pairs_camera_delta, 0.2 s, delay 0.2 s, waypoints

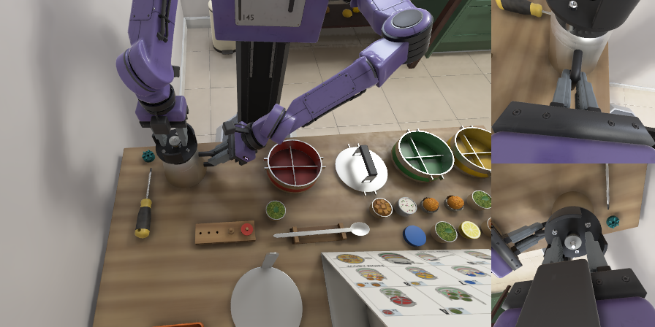R -174 -60 632, -1 50 87, -100 0 -1, 40. L -85 -17 717, -77 35 53, -6 -87 50, 14. Base. Camera 674, 1 -50 -87

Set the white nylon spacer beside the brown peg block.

R: position x=+0 y=-3 z=-7 grip=-16 | L: position x=+1 y=+0 z=+0 rotation rx=+0.0 ry=+0.3 rz=+0.6 grip=-14 | base forward=+0 left=+0 turn_left=+0.0
